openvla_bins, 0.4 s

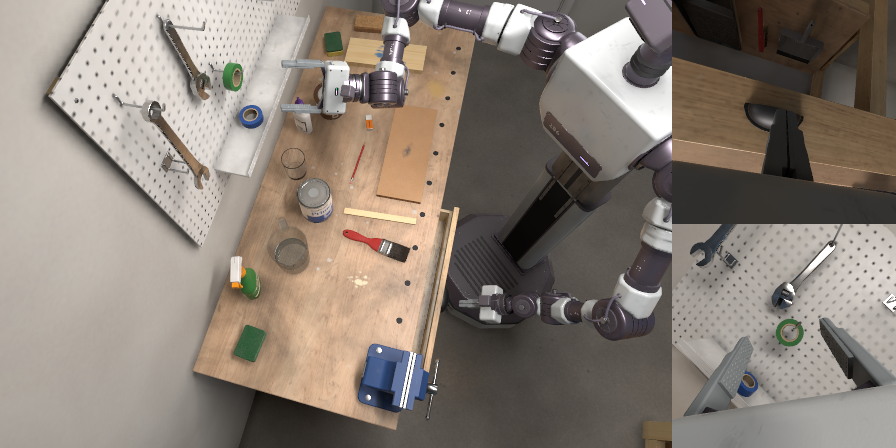R -114 -309 1030, -98 3 -19, 9 -80 -59, 90. L 403 264 1501, -71 12 70, -20 91 -36, 0. Camera 2277, -7 -38 -92

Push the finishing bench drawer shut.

128 128 128 128 128 128 220 123 127 129 129 127 128 0
